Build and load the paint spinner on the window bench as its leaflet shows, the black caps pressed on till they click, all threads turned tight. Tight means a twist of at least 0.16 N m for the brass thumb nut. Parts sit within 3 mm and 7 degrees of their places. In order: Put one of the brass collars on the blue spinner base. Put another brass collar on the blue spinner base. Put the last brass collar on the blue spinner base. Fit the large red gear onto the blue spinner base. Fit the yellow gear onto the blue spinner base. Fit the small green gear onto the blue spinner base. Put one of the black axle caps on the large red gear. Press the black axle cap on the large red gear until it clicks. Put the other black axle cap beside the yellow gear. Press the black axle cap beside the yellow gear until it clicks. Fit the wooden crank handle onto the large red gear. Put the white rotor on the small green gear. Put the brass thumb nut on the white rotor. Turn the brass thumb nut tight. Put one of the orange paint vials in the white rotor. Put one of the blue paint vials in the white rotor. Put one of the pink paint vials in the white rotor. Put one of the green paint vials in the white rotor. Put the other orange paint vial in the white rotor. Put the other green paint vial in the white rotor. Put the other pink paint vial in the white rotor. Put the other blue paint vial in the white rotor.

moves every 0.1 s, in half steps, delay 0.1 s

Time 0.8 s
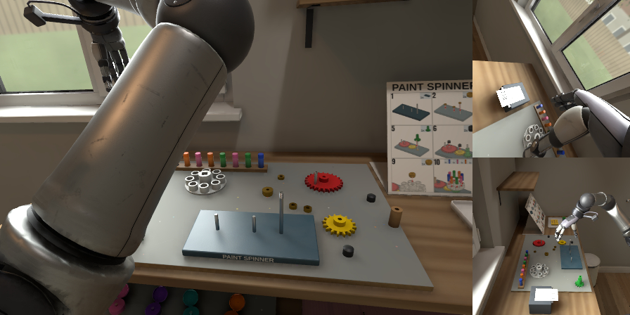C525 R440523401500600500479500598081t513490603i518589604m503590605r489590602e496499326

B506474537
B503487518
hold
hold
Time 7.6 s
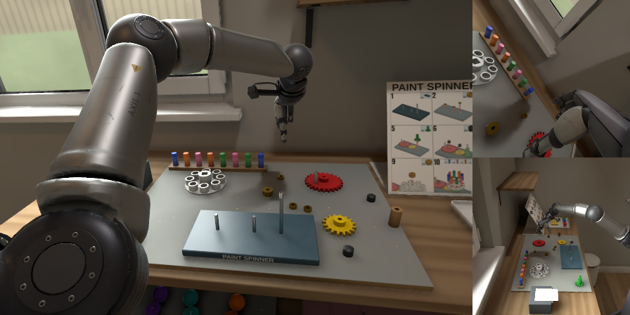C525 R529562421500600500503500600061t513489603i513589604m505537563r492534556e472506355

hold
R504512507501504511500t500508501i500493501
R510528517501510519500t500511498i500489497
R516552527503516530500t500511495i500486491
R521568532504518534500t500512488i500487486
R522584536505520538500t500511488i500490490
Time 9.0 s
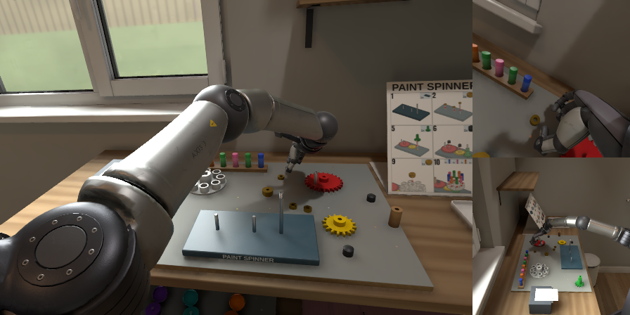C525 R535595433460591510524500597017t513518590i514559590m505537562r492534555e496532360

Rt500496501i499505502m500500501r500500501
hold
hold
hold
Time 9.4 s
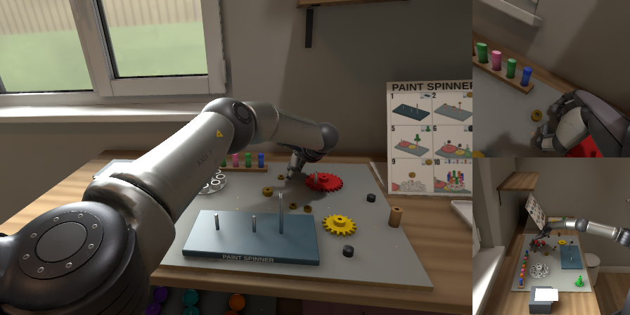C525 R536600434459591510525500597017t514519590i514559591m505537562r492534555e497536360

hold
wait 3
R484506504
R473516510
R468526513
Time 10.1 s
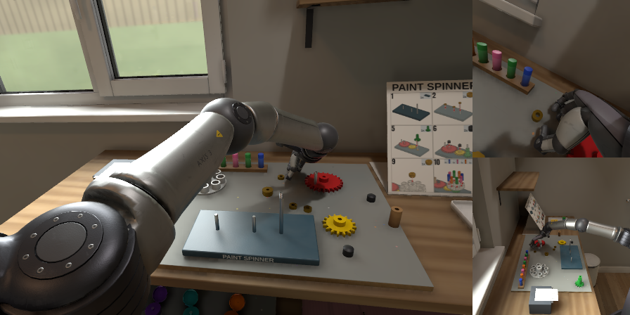C525 R535600434459591510525500597019t514518591i514561591m505537562r492534555e497536360

R472528512500502500500t500501500
R484524506t500503499i500497499m500500499r500500499
R491516502t500501500i500500501m500500501r500500501
Rt500502500i500498500m500500499r500500499
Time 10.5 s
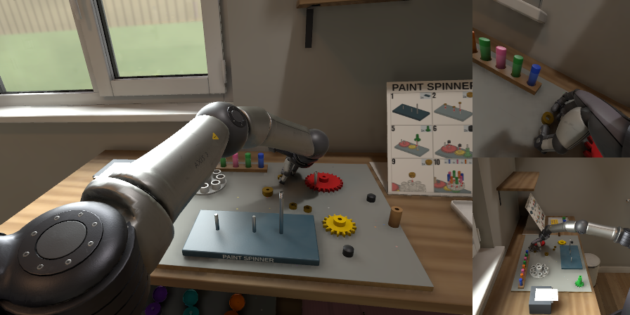C525 R531605436459591511525500597017t514519590i514560591m505537562r492534555e495538362

Rt500500501i500500501m500500501r500500501
hold
Rt500503501i500496501
Rt501504500
Ri501495500
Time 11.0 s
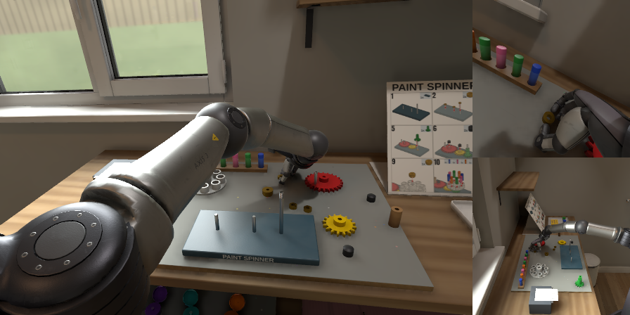C525 R531605436459591511526500597015t514520590i514559591m505537563r492534556e495538362

Rt500503500i500495500
Rt500502500i501495500
Rt500502501
Rt499499500i500500501
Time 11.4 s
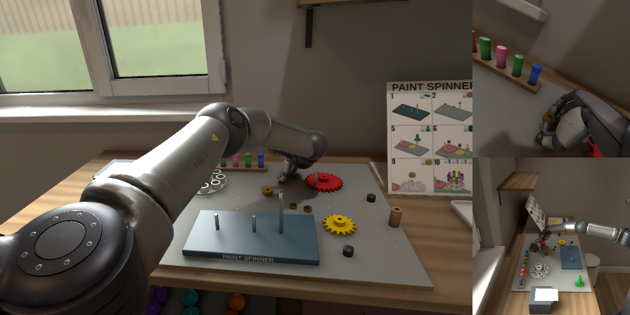C525 R531605436459591511526500597009t515523590i515553591m505537563r492534556e495538362

Rt499501499i500498499m500500499r500500499
Rt499503499i500497498m500500497r500500497
Rt500503499
Rt500504499i500496499m500500497
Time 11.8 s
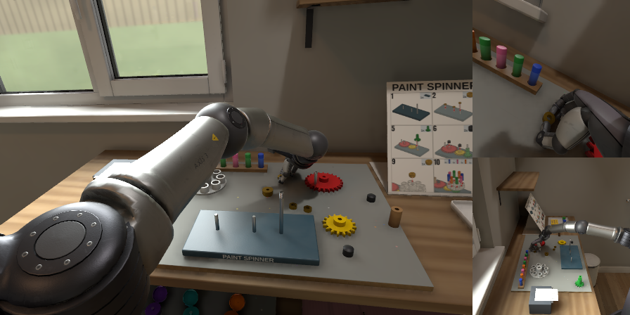C525 R531605436459591511526500597009t515523590i515552591m505537562r492534555e495538362

Ri501496499m500500497r500500498
hold
hold
R499482496m500500497r500500498
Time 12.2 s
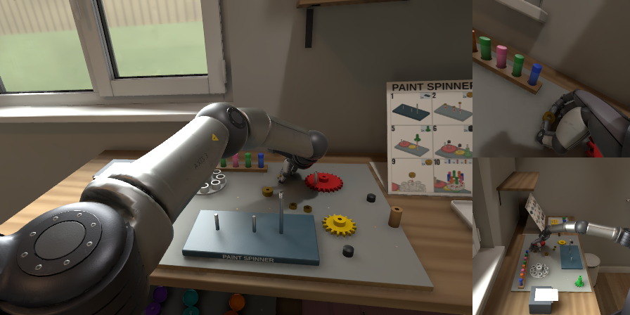C525 R531605436459591511526500597007t515525590i515552591m505537558r492534552e495538362

R496460491
R494432476t499502500r500500498
R490414456t499500500i500497499r500501498
R488406431m500500501r500501499e470390478
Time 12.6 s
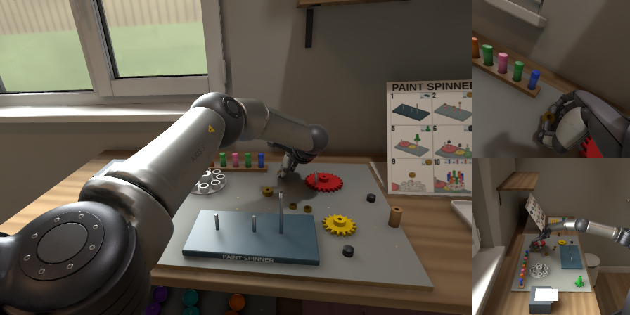C525 R531599434459591511526500597007t515525590i515552591m505537555r492534550e493534362

R488408410t500501499r500501501
R484414393
R482422382t501502499
R482432376t501503499i501495499
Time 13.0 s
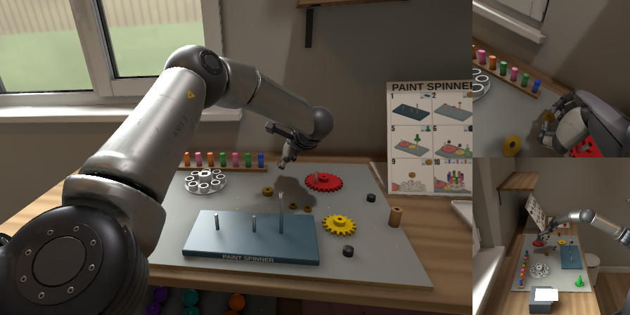C525 R529585421460591511526500597008t514524590i515552592m505537556r492535550e488516358

R481440371i501495498m500500499r500500499
R480446367500498500500t500504499r500500498
R480452365i501495497m500501498
R478460365i501495498
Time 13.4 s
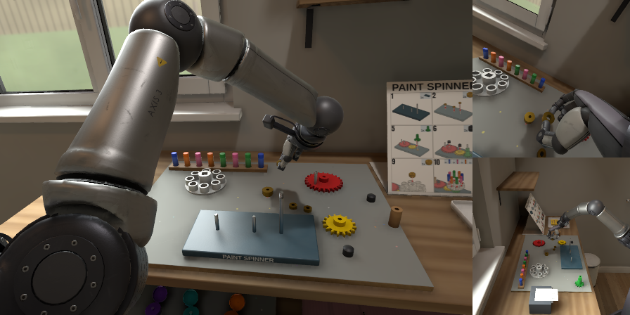C525 R526576401460591511526499597007t515524590i515551592m505537555r492535549e481501350

R480468367r500501499
R480478375
R482488390
R486504416
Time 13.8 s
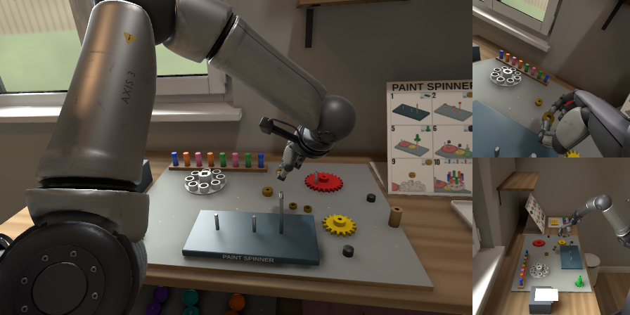C525 R523571381460591512526499597008t515524591i515551592m505538554r492536548e477492342

R489516444
R494516467
Rt500502499i500497499m500500501r500499501
Rm500499502r500499502
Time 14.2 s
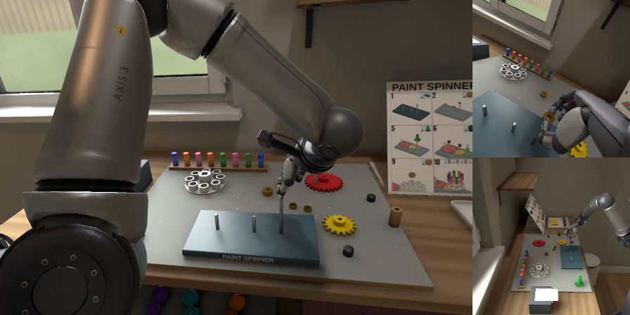C525 R521573372460591511525499597008t515524591i515551592m505538554r492536548e477490339

hold
Rm500499502
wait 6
R501502502502500500500
R503508503505500503500
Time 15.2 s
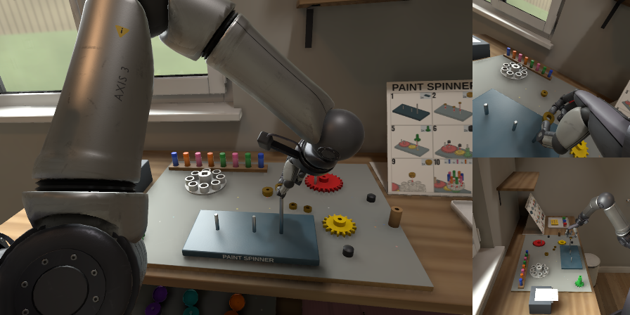C525 R521574371459591511525500597007t515524591i515552592m505537557r492535550e477490339

R503510503
R502510500
R498510500e513500497
R496510499
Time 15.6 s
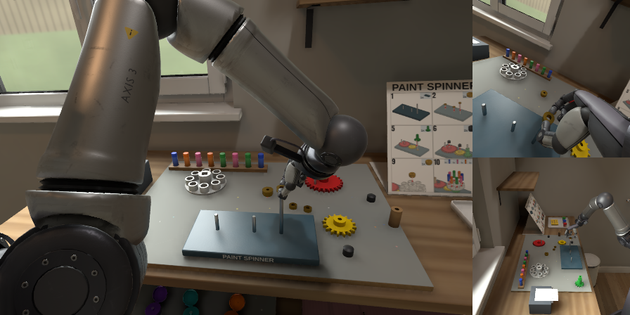C525 R522575372458590513525498597007t515524591i515552592m505537557r492535550e480491339

R496514499
R498518500
R500532500
R498548500
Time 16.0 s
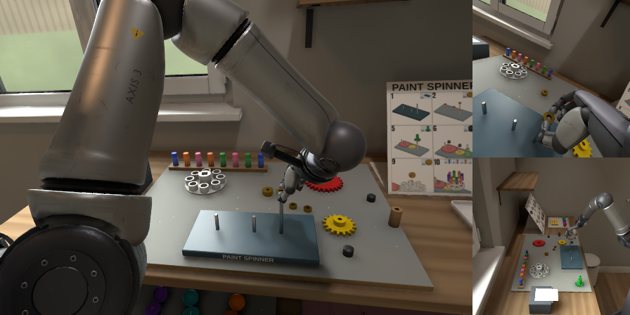C525 R522577372458590513525498597007t515524591i515552592m505537557r492535550e481491339

R498560500
R499566498
R499568498
R498568500
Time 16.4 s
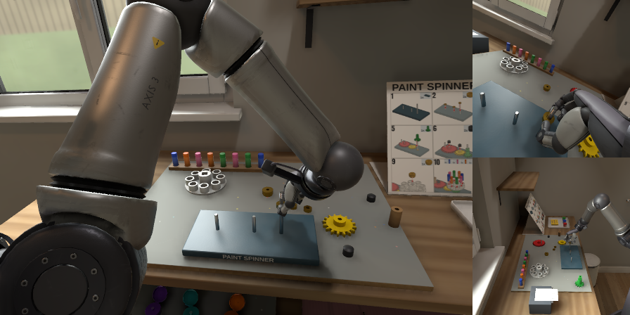C525 R522584372458590513525498597007t515524591i515552592m505537557r492535550e486494341

R498568500
R498566500
R498550500
R498532500
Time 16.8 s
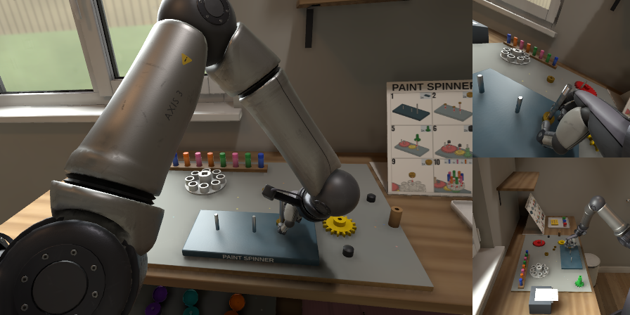C525 R522597372458590513525498597007t515524591i515552592m505537557r492535550e493500344

hold
R498506500
hold
hold
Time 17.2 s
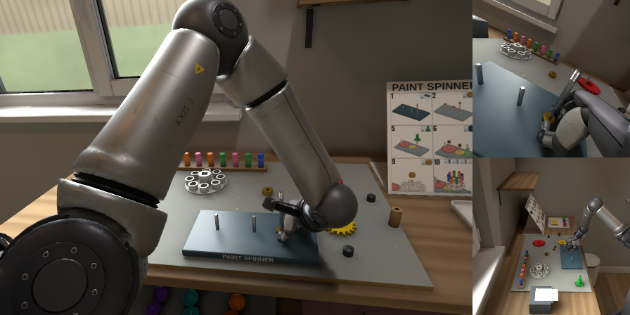C525 R522601372458590513525498597007t515524591i515552592m505537557r492535550e496502345

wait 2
Rt500501500i500498499
Rt499500500i500499500
Rt500498500i500502500
Rt500497500i500503500
Rt500495501i500504500
Rt499494501i499508500m500500501r500499501
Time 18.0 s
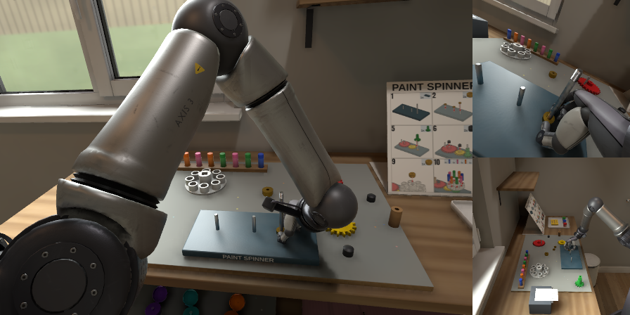C525 R522601372458590513525498597009t515523590i515553592m505537557r492535550e496502345

Rt499494501m500500503r500499503
Rt498494500i499506499m500500504r500499504
Ri499504499m500500504r500499504
Ri500501500
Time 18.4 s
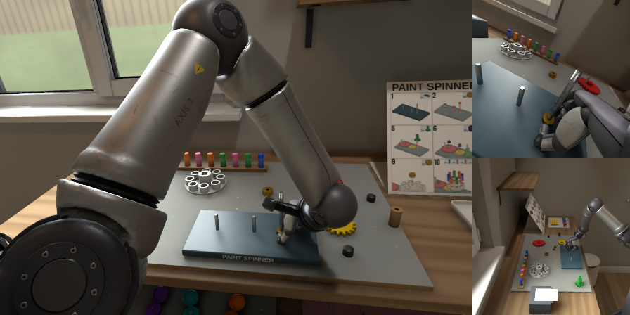C525 R522601372458590513525498597018t515518591i514560592m505536559r492534552e495502345

R503492497t498498500i500498500m500500502r500500502
R508478494
R514466493i500498500
R518456494t501503500
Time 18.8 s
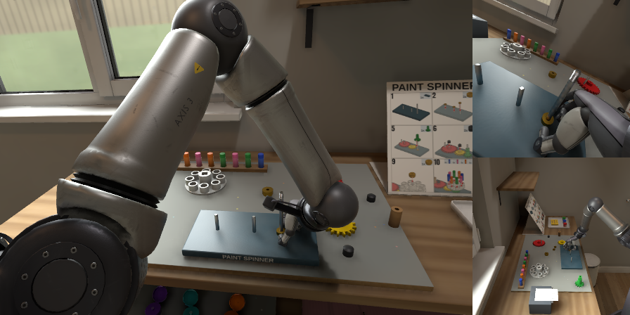C525 R522600372458590513525498597020t513516590i514560591m505536562r492534555e495502345

R518454494t501504500
R520452493
R516460494
hold
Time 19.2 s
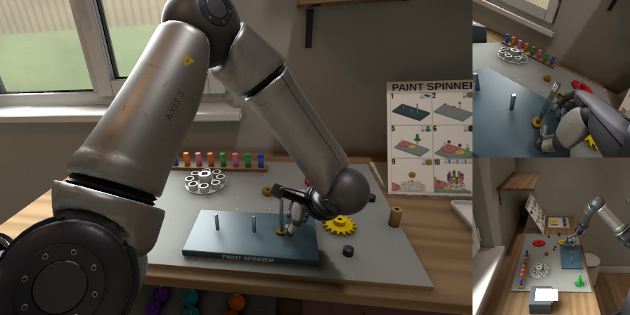C525 R525593371458590513525498597017t514519590i514559591m505536562r492534555e493499343

hold
hold
hold
hold
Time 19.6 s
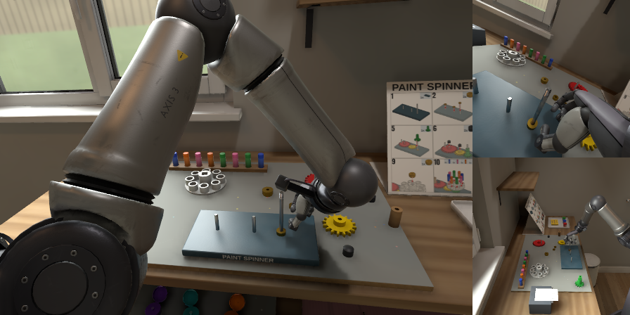C525 R527590370458590513525498597016t514519590i514559591m505536562r492534555e492498343

hold
hold
hold
R498500501
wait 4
Rt500500501i500501502m500500501
Rt501496507i500507509m499501510
Rt501485513i501518513m499511528
Rt500476512i504525510m499537539
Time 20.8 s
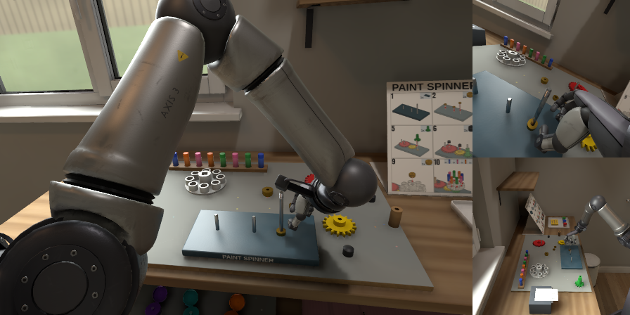C525 R527591371458590513525498597021t514517594i514564598m505536568r492534555e492498343

Rt499475506i506521504m501549532
Rt499484501i504511500m501537515
Rt499493499i503504499m501521501
Rt499497500m500510500
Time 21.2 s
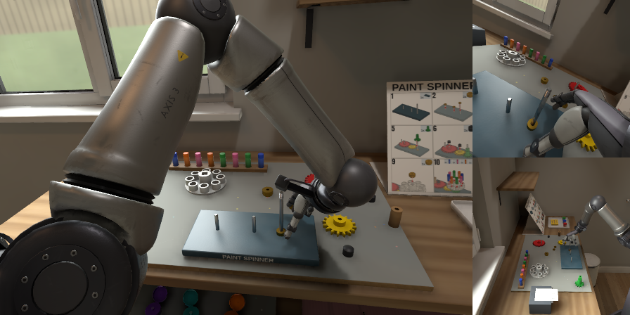C525 R527591371458590513525498597081t514491604i519588604m505582606r492534555e492498343

Rm500507500
hold
hold
R498476500t500510501i500487501m500491500e490486489
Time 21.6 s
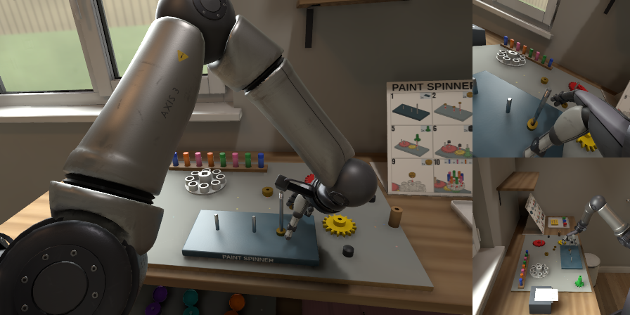C525 R527591371458590513525498597081t513489603i520589604m505590605r492534555e492498343

R500452502500500498500t500514501i500484501m500488500
R500424506499500496500t500512501i500485501m500488500
R503406513496500491500i500487500m500488500
R506406534495500480500i500487500m500488500
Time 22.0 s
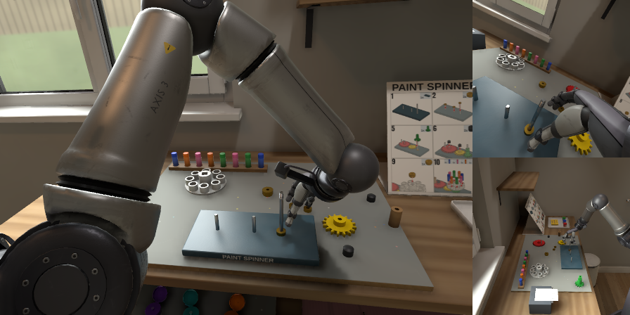C525 R527583371459590513525498597060t513502607i520573605m505578605r492534555e489496341

R511420556491502469500t500503498m500488500
R514464576489502462500t500509499i500495500m500489500
R517508589488500458500t500512500i500498500m500495500
R518554591487500460500t500503500m500499500
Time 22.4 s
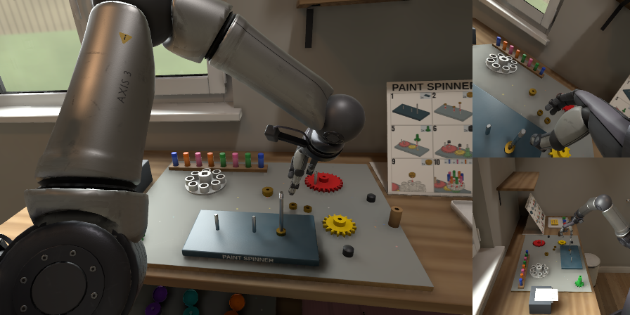C525 R529573380474596508525499597042t513509604i520562605m505563605r492534555e476493342

R519580587489500462500t500504500i500497500m500497499r500500499
R516590574491500469500i500499500m500498500r500500501
R512588559494500476500t500505500r500500501
R508576541496500483500t500502500r500500501
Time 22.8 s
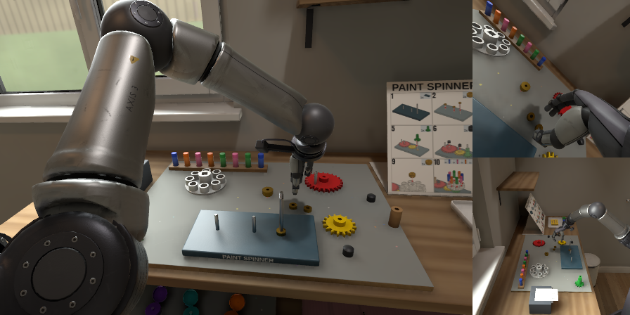C525 R533585393493600502525500597034t513514604i520560605m505561605r492534555e472501352

R505560528499500487500t500506499i500498499m500497499r500500498
R502538515t500502500i500501500m500501500r500500499
Rm500501500
Rr500500501
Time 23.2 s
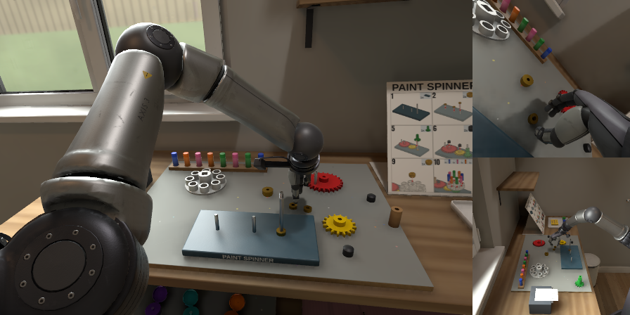C525 R535594398500600500525500597030t513518604i520560605m505560605r492534555e473508357

hold
hold
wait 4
R495512503
R492526508
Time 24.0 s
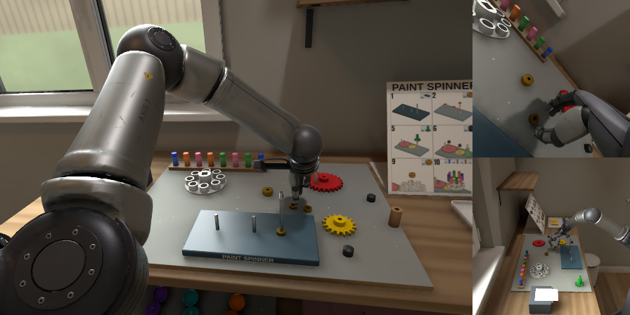C525 R535595398500600501525499597031t513517604i520561605m505561605r492534556e473509357

R490536508
R492536508
R493526504t500505500i500498500m500498500r500500499
R496516501t500502500r500499500
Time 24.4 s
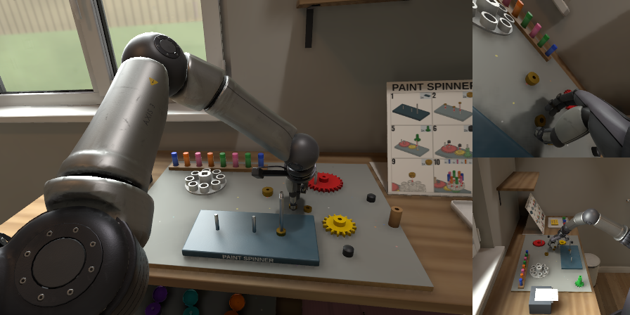C525 R534600399500600500525500597031t513517604i520561605m505561605r492534556e474511358

Rt500504500r500500499
R499504498t500499500r500500501
hold
Rt500503500i500496500m500496500
Rt500504500i500495500m500495500
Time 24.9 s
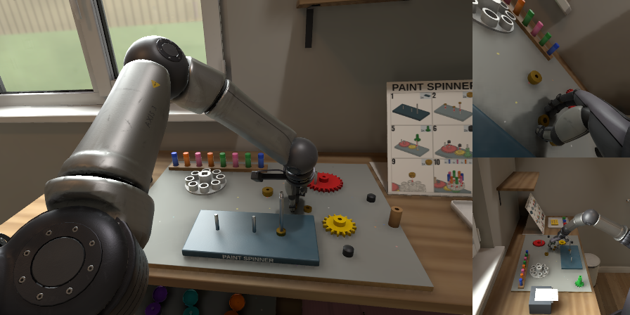C525 R533601399500600501525499597026t513520604i520559605m505559605r492534556e474512359

Rm500495500
Rt500505500i500495500m500495500r500500499
Ri500495500m500495500
Rt499505500i500495500m500495500
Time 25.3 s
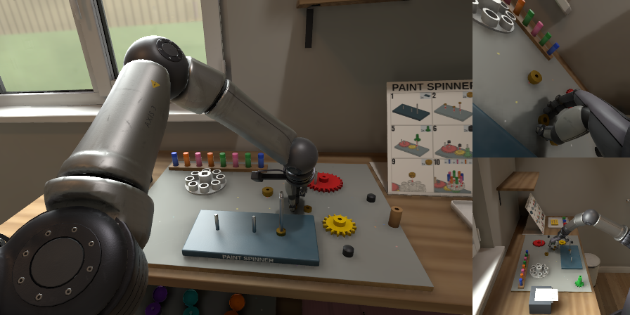C525 R533601399500600500525500597019t513522605i520554605m505554605r492534556e474513359

Rt499506500i500495500m500495500
Rt500501500i500500499m500495500
Rt500506498i499498499m500499499
Rt500510497i499496499m500498498r500500498
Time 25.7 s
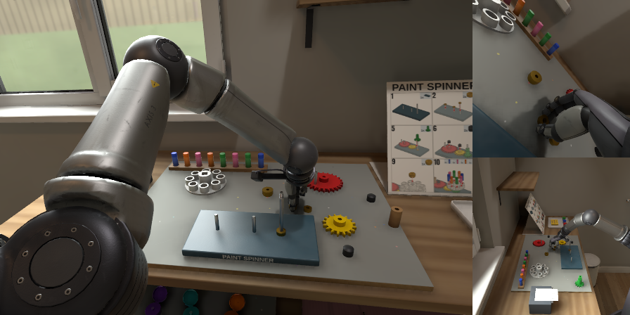C525 R533601399500600500525500597014t513523605i520550606m505550606r492534555e474512359

Rt500511497i499496499
Rm500497499r500500497
Ri499496499
Rr500500498
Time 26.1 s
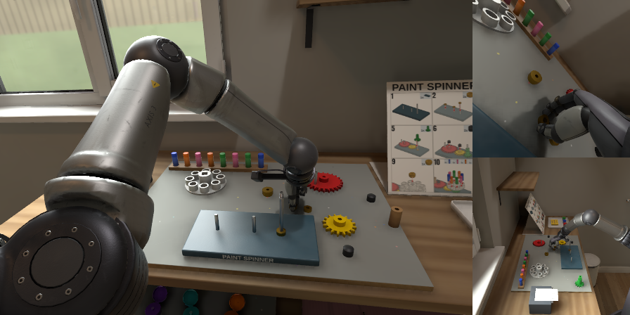C525 R533601399500600500525500597013t513524605i520550605m505550605r492534553e474513359

Rr500500498
hold
Rm500496498r500500498
R498498500
R497482497
R492462492t501510498r500501499
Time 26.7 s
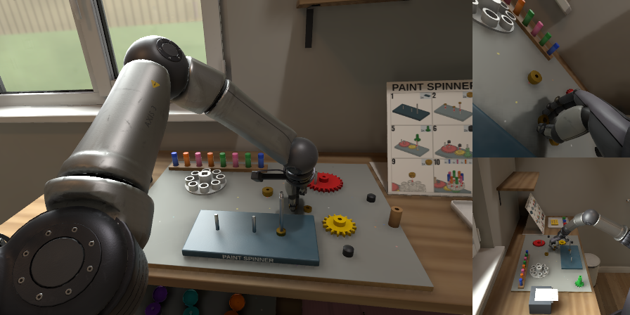C525 R533601399500600500525500597013t513524605i520551606m505549605r492534549e474512359

R479440478t501507499m500498499
R460428461i500496499
R442428442r500501500
R427434428
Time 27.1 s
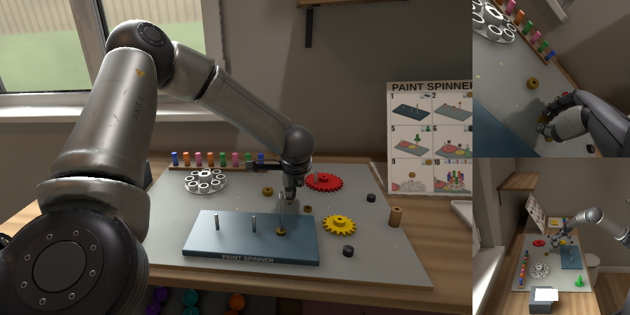C525 R530593396500600501525499597013t513524605i520551606m505550605r492535549e470507356

R418444417t501508498
R413454412t501509497m500496498
R418468415i499495498
R428484424r500500499
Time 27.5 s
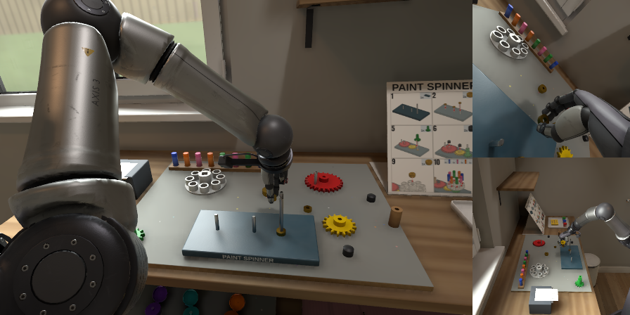C525 R517584384500600501525499597013t513525605i520551606m506550605r492535549e458498348

R444502443
R460514461t501509498
R477516478
hold
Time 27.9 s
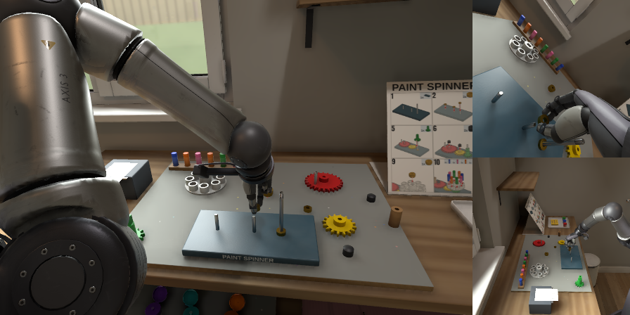C525 R509584375500600501525499597013t513525605i520550605m506549605r492535548e449494342

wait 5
R498498500
hold
hold
R500502498502500507500
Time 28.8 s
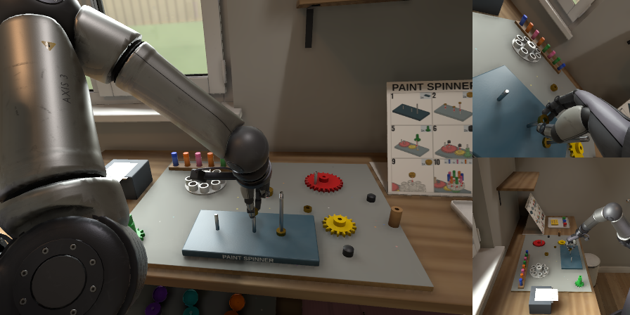C525 R508585374500600500525500597013t513524605i520550605m506549605r492535548e449495342

R500506498503500511500
R502510499
R500512498
R498510500
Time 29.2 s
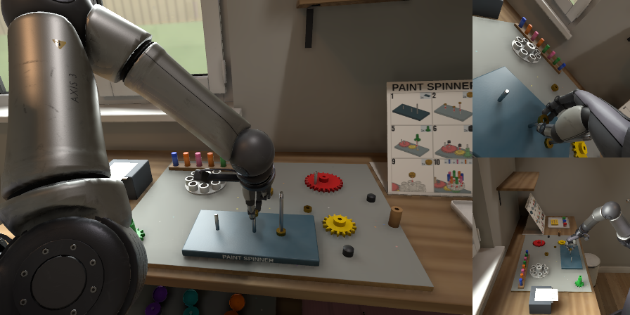C525 R508587374496600502525499597013t513525605i520550605m506549605r492535548e452494343

R496510499
R498512500
R499516498
R500524500
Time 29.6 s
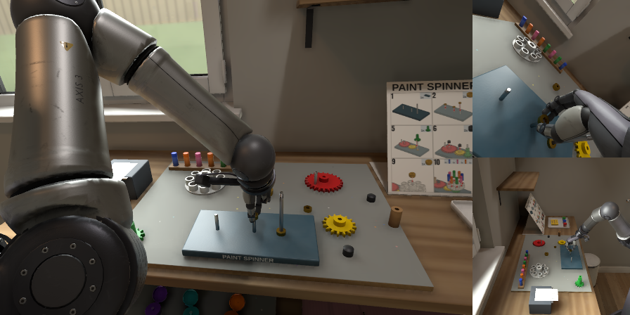C525 R508589374495600502525499597013t513524605i520550605m506549605r492535548e453495344

R498532500
R498536500
R498538500
R499532498
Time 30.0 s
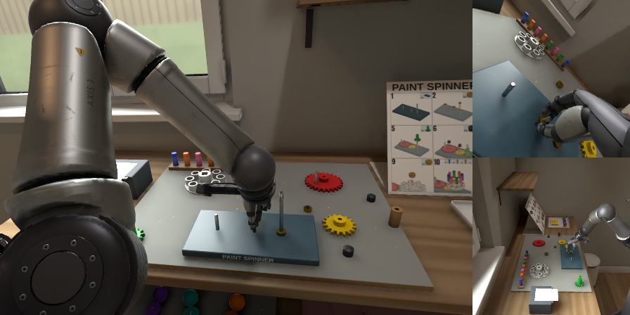C525 R508594374495600502525499597013t513524605i520550605m506549605r492535548e455497347

R498522500
R499512498
hold
hold
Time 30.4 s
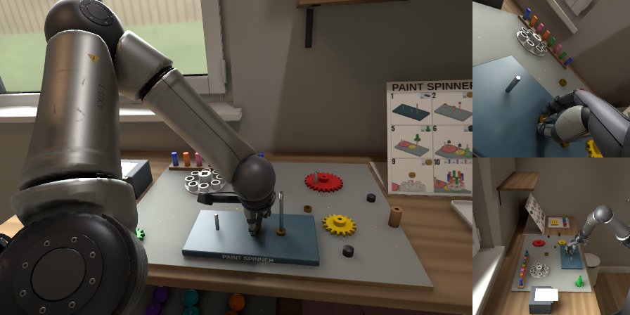C525 R508597374495600502525499597013t513524605i520550605m506549605r492535548e457500350

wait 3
Rt501505499i499498499m500498499
Rt499500500i500499500m500499500
Rt500498500i500501500m500502500
Rt500497500i500503500m500503500
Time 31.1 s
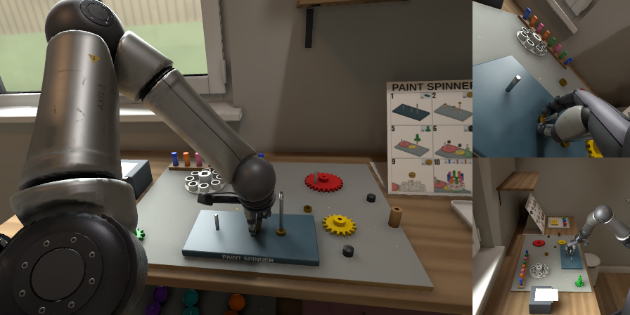C525 R508597374495600502525499597014t513524605i520551605m506550605r492535548e457500350

Rt500496500i500504500m500504500
Rt500494500i500507500m500508500r500499502
Rt500493500r500499504
Rt499494500r500499505
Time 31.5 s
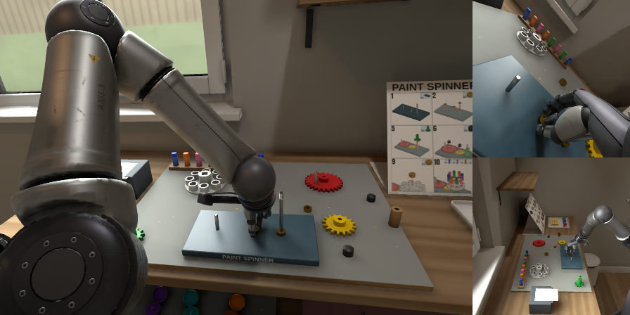C525 R508597374495600502525499597021t513521605i520555606m506554605r492535548e457500350

Rr500499505
hold
Rr500500502
Ri499500500r500500501
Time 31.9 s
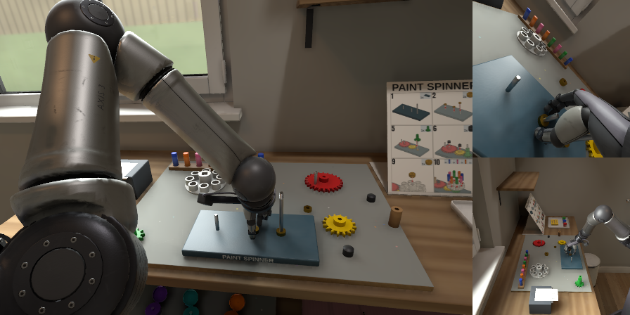C525 R508597374495600502525499597030t513517605i521559606m506558605r492534554e457500350

Rt499500500m499501501r500500501
hold
Rt500502500
Rt500503500m500501500
hold
R498488500t501500500i500502500m500503500
R498466500t500499500m500504501
R500436500m500503500e477466461
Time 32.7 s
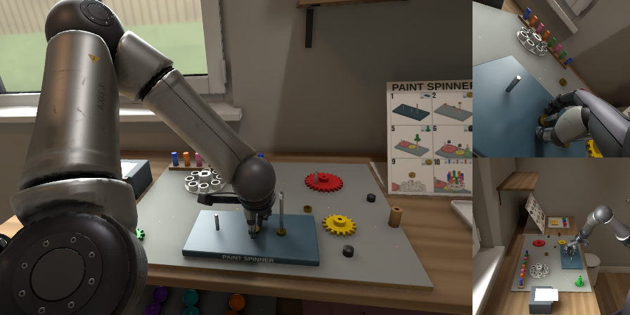C525 R508597374495600502525499597028t512519605i520559606m505559605r492534555e457500350

R500408500m500501500
R511390507500492500500m500499500
R525382517500480498500
R543396525500468498500
